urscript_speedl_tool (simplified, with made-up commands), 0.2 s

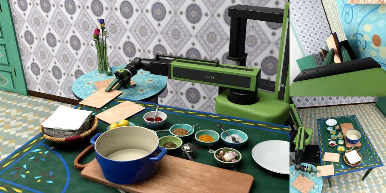R -236 799 1747, -62 37 -69, 25 93 28, 28. Camera 800, -2 43 90, 100 5 0

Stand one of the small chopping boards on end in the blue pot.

speedl(in_tool([-0.001, 0.000, 0.002, 0.00, 0.00, 0.00]), a=5)
rq_move(255)
